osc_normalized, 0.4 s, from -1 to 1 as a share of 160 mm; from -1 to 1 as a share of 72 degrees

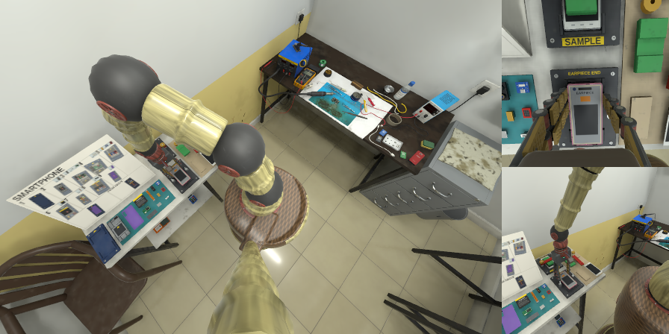R 527 72 867, 0 0 -100, -24 -97 0, 58. Camera 5 144 1736, 18 -32 -93, -87 -49 0

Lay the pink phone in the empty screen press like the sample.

[-0.004, 0.002, -0.069, 0.000, 0.000, 0.000, 0.19]
